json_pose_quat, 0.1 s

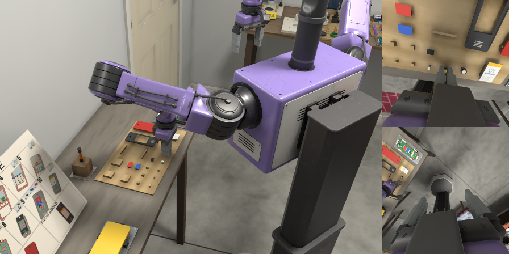R 400 -138 357, 0 0 -100, 0 -100 0, 94. L 391 209 28, 0 0 -100, 61 -79 -1, 7. Base. Camera -523 771 962, 64 -47 -61, -57 -82 3
{"right": {"position": [0.400, -0.138, 0.357], "rotation": [0.000, -1.000, 0.000, 0.000], "gripper": 0.094}, "left": {"position": [0.391, 0.209, 0.028], "rotation": [0.002, -0.947, -0.322, 0.002], "gripper": 0.007}, "base": [0.000, 0.000, 0.000]}

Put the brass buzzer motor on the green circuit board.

{"left": {"position": [0.393, 0.209, 0.044], "rotation": [0.002, -0.947, -0.321, 0.001], "gripper": 0.005}}
